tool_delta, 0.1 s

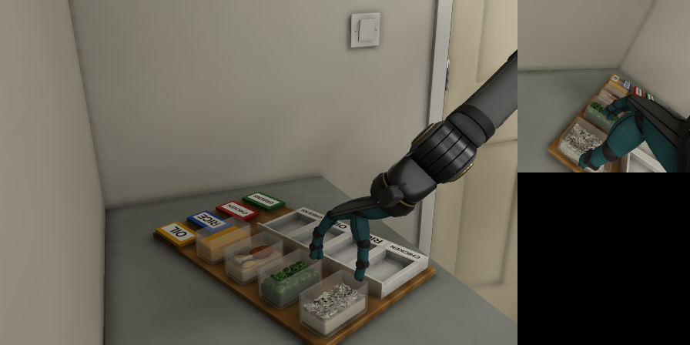R 98 358 591, -26 94 -22, -64 0 77, 69, tips 13 -2 104, 18 81 105, 3 80 105. Base. Camera 467, -2 34 94, 100 5 0

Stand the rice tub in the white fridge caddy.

R498501505500500500501t500500500i500500500m500500500
